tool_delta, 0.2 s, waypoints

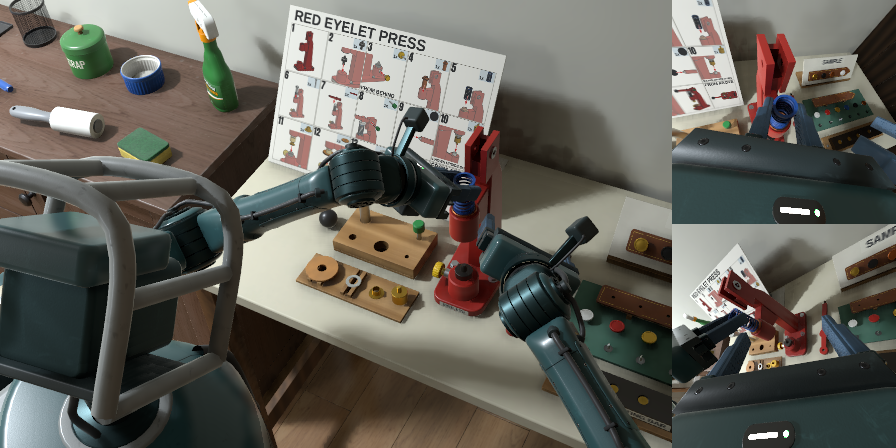R 165 829 740, 12 47 87, 85 41 -33, 100. L 95 827 855, 68 57 46, 56 0 -83, 30. Base. Camera 1877, -7 72 69, 99 10 0

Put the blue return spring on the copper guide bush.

R501500500 L500500500501500499512
